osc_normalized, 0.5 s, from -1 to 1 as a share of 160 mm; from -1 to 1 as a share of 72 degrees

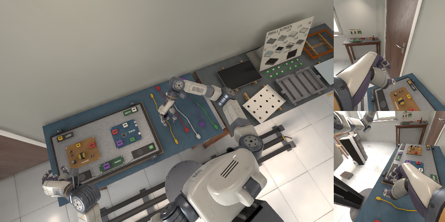R 422 -48 209, -65 13 -75, 20 98 0, 19, tips 15 23 124, 16 70 125, 6 43 74, -10 40 66, -21 39 60. L 517 498 369, 72 -6 -69, -31 -92 -25, 19, tips 15 -23 124, 16 -70 125, 6 -43 74, -10 -40 67, -21 -39 60. Base. Camera 225 187 1166, 26 -26 -93, -63 -78 4

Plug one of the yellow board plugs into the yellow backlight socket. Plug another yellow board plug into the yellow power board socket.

[-0.070, 0.002, -0.132, 0.000, 0.000, 0.000, 0.83, 0.003, 0.050, -0.013, 0.003, -0.053, -0.012, 0.000, 0.000, -0.007, 0.000, -0.001, -0.008, -0.001, -0.002, -0.006, 0.309, -0.305, -0.587, 0.140, 0.199, -0.328, 0.83, 0.003, -0.050, -0.013, 0.003, 0.053, -0.012, 0.000, 0.000, -0.007, 0.000, 0.001, -0.011, -0.001, 0.002, -0.006, 0.000, 0.000, 0.000]
